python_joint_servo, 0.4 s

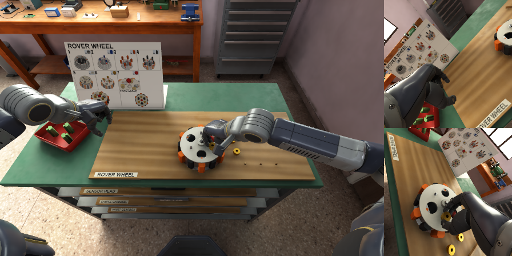R joints 48 71 -100 109 52 -54 28, 451 -73 96, 0 -1 -100, 75 66 -1, 18, tips 16 29 124, 24 62 125, 6 62 124, -9 41 57, -21 41 52. L joints 79 83 -90 109 72 -57 18, 474 295 173, 0 0 -100, -96 26 0, 23, tips 15 -20 125, 15 -73 126, 6 -44 74, -10 -40 66, -21 -39 60. Torso joints 605. Base. Head 0 52. Camera 108 1 639, 61 0 -79, 0 -100 0
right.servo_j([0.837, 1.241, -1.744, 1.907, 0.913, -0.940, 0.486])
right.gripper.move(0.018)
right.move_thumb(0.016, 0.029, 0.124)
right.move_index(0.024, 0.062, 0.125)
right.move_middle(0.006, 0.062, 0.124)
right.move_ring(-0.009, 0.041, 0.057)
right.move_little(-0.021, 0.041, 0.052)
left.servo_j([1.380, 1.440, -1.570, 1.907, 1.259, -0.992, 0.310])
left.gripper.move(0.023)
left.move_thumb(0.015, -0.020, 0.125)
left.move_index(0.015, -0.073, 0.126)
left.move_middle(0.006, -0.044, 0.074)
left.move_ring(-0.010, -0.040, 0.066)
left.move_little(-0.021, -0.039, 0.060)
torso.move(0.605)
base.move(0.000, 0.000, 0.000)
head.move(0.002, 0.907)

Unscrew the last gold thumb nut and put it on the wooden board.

right.servo_j([0.804, 1.321, -1.719, 1.674, 1.629, -0.881, -0.559])
right.gripper.move(0.003)
right.move_thumb(0.015, 0.049, 0.117)
right.move_index(0.022, 0.052, 0.122)
right.move_middle(0.006, 0.054, 0.121)
right.move_ring(-0.010, 0.043, 0.056)
left.servo_j([1.378, 1.441, -1.569, 1.907, 1.259, -0.993, 0.311])
left.move_index(0.014, -0.073, 0.126)
left.move_middle(0.006, -0.043, 0.074)
base.move(0.000, 0.000, -0.001)
head.move(0.003, 0.907)
